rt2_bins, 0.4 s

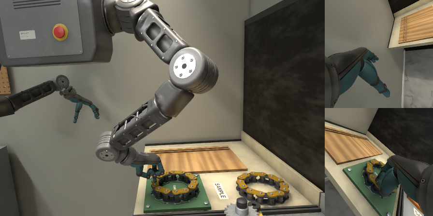R 13 -292 58, 14 -22 -97, 50 -83 26, 0, tips 21 44 81, 17 47 124, 6 44 74, -10 40 66. L 352 119 208, -1 -1 -100, -71 71 0, 96, tips 15 12 123, 21 -106 124, 4 -106 125, -13 -107 122. Base. Camera -713 -439 456, 97 14 -18, 14 -99 -5

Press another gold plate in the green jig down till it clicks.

0 113 118 148 128 128 128 255 128 128 128 128 129 128 128 128 128 128 128 128 128 128 128 128 128 128 0 128 128 128 128 128 128 128 128 128 128 128 128 128 128 128
